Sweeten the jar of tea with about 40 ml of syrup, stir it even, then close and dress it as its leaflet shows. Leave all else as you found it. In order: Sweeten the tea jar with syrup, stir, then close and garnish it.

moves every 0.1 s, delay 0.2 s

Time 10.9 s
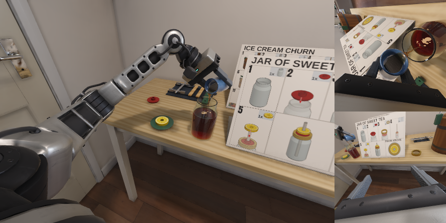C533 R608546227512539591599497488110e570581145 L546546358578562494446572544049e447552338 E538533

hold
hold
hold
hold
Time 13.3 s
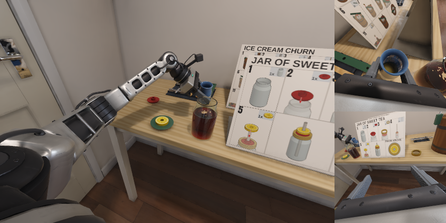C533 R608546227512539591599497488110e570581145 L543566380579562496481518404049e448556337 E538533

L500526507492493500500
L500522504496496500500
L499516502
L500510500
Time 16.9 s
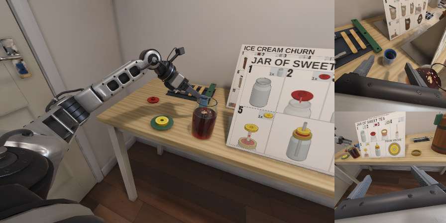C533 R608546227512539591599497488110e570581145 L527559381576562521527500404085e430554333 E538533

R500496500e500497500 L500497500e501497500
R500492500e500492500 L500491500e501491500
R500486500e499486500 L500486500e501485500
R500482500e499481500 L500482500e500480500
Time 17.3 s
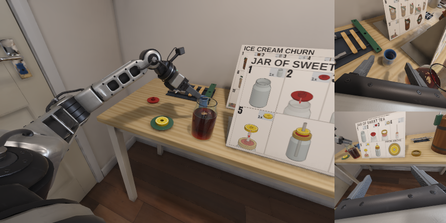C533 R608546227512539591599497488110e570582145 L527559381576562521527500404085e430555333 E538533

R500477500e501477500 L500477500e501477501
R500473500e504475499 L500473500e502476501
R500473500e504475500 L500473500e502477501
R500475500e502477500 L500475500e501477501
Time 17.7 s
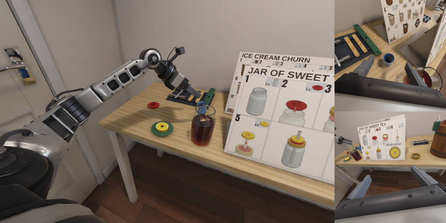C533 R608545227512539591599497488110e570582145 L527559381576562521527500404085e430555333 E538533

R500478500e500478500 L500478500e501477500
R500478500e500478500 L500478500e500478500
R500479500e500479500 L500479500e500478500
R500480500e500480500 L500480500e500479500
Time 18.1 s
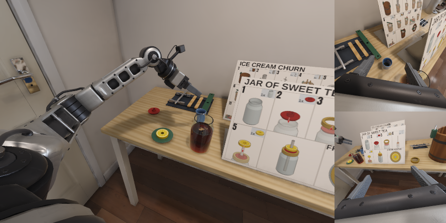C533 R608544227512539591599497488110e571581145 L527557381576562521527500404085e431555334 E538533

R500481500e499481500 L500481500e500480500
R500480500e500480500 L500480500e501480500
R500480500e499480500 L500480500e500480500
R500480500e499479500 L500480500e500479500
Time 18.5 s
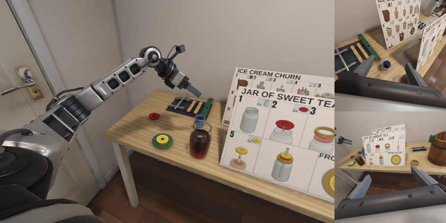C533 R608544227512539591599497488110e571581145 L527557381576562521527500404085e430555334 E538533

R500480500e499479500 L500480500e500479500
R500478500e501479500 L500479500e500479500
R500479500e500479500 L500479500e500479500
R500479500e500479500 L500479500e501479500
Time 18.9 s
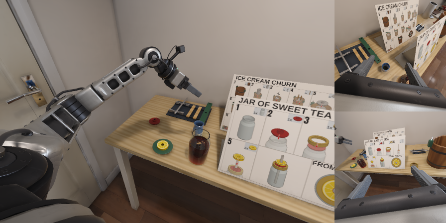C533 R608544227512539591599497488110e571580145 L527558381576562521527500404085e430554334 E538533

R500479500e500479500 L500479500e500479500
R500479500e500480500 L500480500e500479500
R500481500e498481500 L500481500e500480500
R500485500e495483501 L500485500e499481499
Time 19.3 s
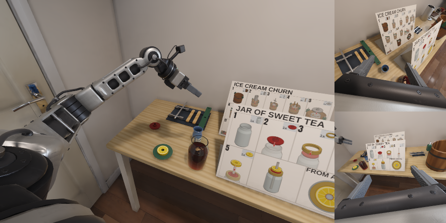C533 R608544227512539591599497488110e571581145 L527557381576562521527500404085e431555334 E538533

R500491500e495488501 L500490500e499486499
R500496500e497495500
hold
L500499500
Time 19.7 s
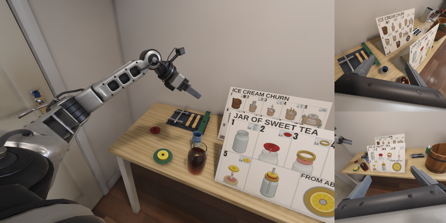C533 R608546227512539591599497488110e570582145 L527559381576562521527500404085e430554333 E538533

hold
hold
hold
B501500493
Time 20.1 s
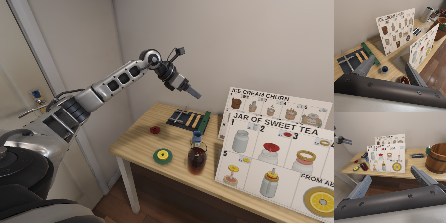C533 R608546227512539591599497488110e570581145 L527559381576562521527500404085e430554333 E538533

B502500479
L501500500 B504500462
R501500499 L502500500 B505500448
L502500500 B507500438
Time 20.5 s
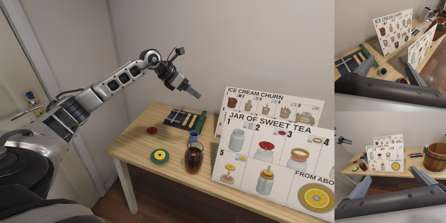C533 R608546226512539591599497488110e571581146 L527559381576562521527500404085e428554332 E538533

R500500499 B507499432
L501500500 B507499429
B507499431
B507500438
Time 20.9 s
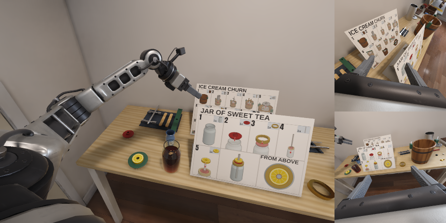C533 R608546226512539591599497488110e571581146 L528559381576562521526500404085e427554331 E538533

L499500500 B506500448
B504500462
L498499500 B502500477
R500500501 B502500492
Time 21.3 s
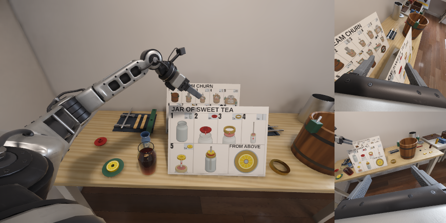C533 R608546226512539591599497488110e570581146 L528559381576562521527500404085e429554332 E538533

L498500501 B509500500
B522500502
R501500502 L501501501 B536500500
B547500499
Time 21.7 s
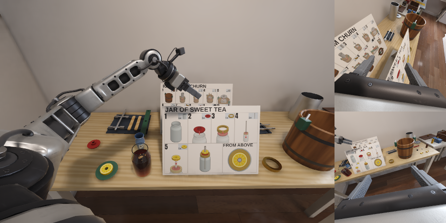C532 R608546226512538592599497488110e569581144 L527559381576562521527501404085e430554333 E538533

L501501501 B555500500
B561500500
B565500500
B565500500
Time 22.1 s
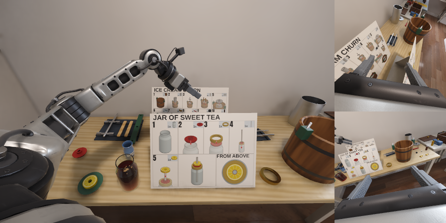C533 R608546227512539591599497488110e568581142 L527559381576562521527500404085e428554331 E538533

B562500500
B556500500
B548500500
B538500500
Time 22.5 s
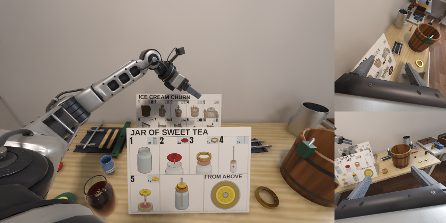C533 R608546227512539591599497488110e568581142 L527559381576562521527500404085e428554331 E538533

B526500500
L499499499500500500500 B512500500
B502500503
B499500510
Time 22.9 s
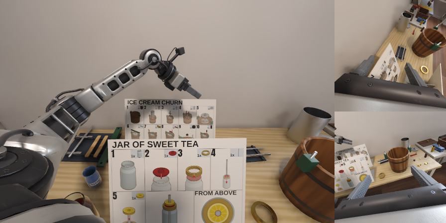C533 R608546227512539591599497488110e569581144 L527560381576562521527500404085e429554332 E538533

B500500519
B500500528
L499500501 B500500537
R499500500 B501500546
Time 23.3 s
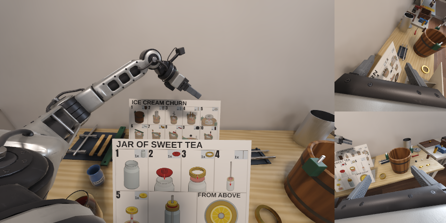C533 R608546226512539591599497488110e569581144 L527559381576562521527500404085e431554334 E538533

R500500501 L499500500 B501500554
L500501500 B500500561
L499500500 B500500566
B500500571
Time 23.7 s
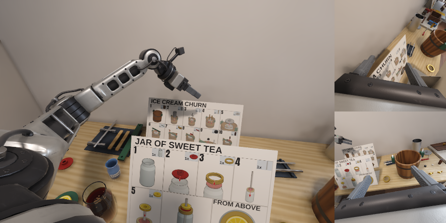C533 R608546227512539591599497488110e568581143 L527559381576562521527500404085e432554335 E538533

R500500501 B500500576
B500500580
L499500500 B500500582
B500500583
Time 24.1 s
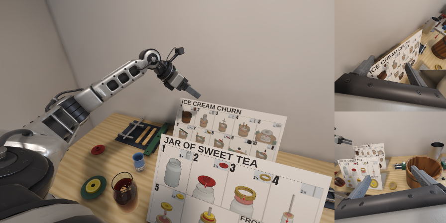C533 R608546227512539591599497488110e568581142 L527559381576562521527500404085e433554335 E538533

B500500583
B500500583
B500500581
B500500578
